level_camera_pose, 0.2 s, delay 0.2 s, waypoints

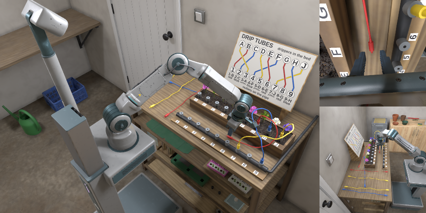R 278 1083 945, -13 99 11, -67 0 -75, 30. Base. Camera 1149, -6 68 73, 100 9 0
R569771486487599511433500425030 B500500500

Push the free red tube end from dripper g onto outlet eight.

R570772486487599511433500425030 B500500499
